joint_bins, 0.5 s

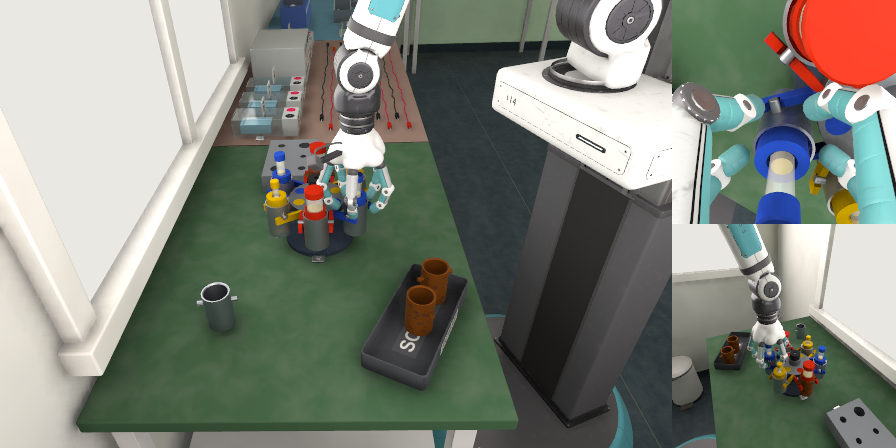R joints 15 28 130 0 21 105, 439 -104 114, 1 0 -100, -51 -86 -1, 58, tips 0 -37 147, 35 -12 146, 22 31 147, -22 30 146, -35 -11 147. Torso joints 765. Base. Camera 730 601 615, -27 -76 -59, -94 35 -3

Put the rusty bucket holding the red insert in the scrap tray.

128 120 130 128 134 128 94 128 128 128 128 128 128 128 128 128 128 128 128 128 128 128 128 128 128 128
